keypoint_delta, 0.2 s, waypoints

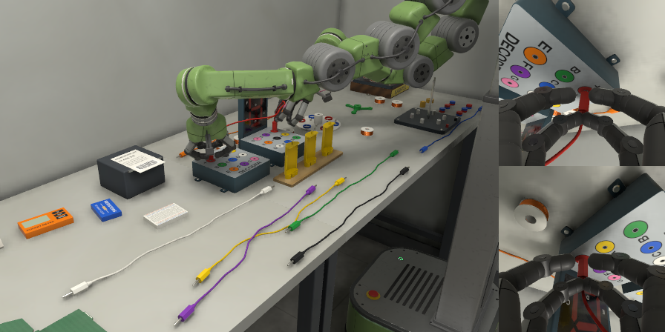R 98 485 1316, -50 87 0, 8 5 -100, 12, tips 18 -14 131, 18 14 130, -18 7 143, -18 -4 143. L -95 485 1088, 4 83 55, -99 10 -9, 12, tips 18 14 131, 18 -14 130, -18 -4 142, -18 7 142. Base. Camera 560, 0 43 90, 100 0 0

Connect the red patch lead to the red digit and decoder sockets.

R499516498505501501505501501t500500499i500500500m500491497r500513494 L501518500498502498507501499t500501499i500500500m500516492r500490498 B500500500
